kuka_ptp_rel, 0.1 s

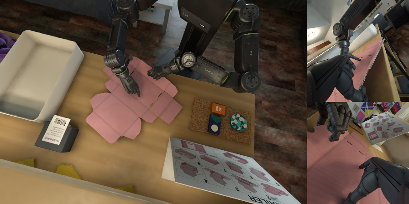R joints 80 15 -78 52 104 -65 -51, 627 -16 11, 1 0 -100, 16 99 0, 60, tips 12 -11 103, 12 88 104, 5 36 62, -8 34 55, -18 33 50. L joints 66 44 -79 124 28 -54 55, 499 24 32, 30 -22 -93, -75 55 -37, 32, tips 13 -8 91, 13 -70 91, 5 -36 63, -8 -34 55, -18 -33 50. Torso joints 544. Base. Camera 815 220 711, -28 -15 -95, -63 77 6

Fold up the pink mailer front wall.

R: GRIP(45.3)
L: PTP_REL {A1 1.64, A2 -0.03, A3 -0.21, A4 -1.86, A5 3.73, A6 2.30, A7 -3.00}
L: GRIP(30.8)
